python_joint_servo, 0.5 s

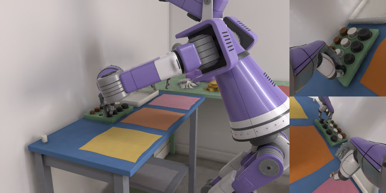R joints 66 76 -45 131 66 -57 20, 433 -222 123, 0 0 -100, 84 54 0, 50, tips 15 14 124, 23 79 125, 6 79 125, -10 40 66. L joints 93 36 -80 97 46 -58 42, 573 63 50, 0 0 -100, -91 42 0, 13, tips 15 -30 124, 24 -57 126, 6 -61 126, -11 -43 56. Torso joints 411. Base. Camera -226 1071 484, 49 -83 -27, -86 -50 -2
right.servo_j([1.145, 1.330, -0.779, 2.278, 1.150, -0.998, 0.344])
right.gripper.move(0.050)
right.move_thumb(0.015, 0.014, 0.124)
right.move_index(0.023, 0.079, 0.125)
right.move_middle(0.006, 0.079, 0.125)
right.move_ring(-0.010, 0.040, 0.066)
left.servo_j([1.631, 0.635, -1.400, 1.698, 0.809, -1.015, 0.735])
left.gripper.move(0.013)
left.move_thumb(0.015, -0.030, 0.124)
left.move_index(0.024, -0.057, 0.126)
left.move_middle(0.006, -0.061, 0.126)
left.move_ring(-0.011, -0.043, 0.056)
torso.move(0.411)
base.move(0.000, 0.000, 0.000)

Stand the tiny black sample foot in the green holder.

left.servo_j([1.620, 0.630, -1.402, 1.689, 0.797, -1.006, 0.737])
left.gripper.move(0.000)
left.move_thumb(0.016, -0.045, 0.120)
left.move_index(0.022, -0.051, 0.123)
left.move_middle(0.006, -0.052, 0.122)
left.move_ring(-0.010, -0.043, 0.056)
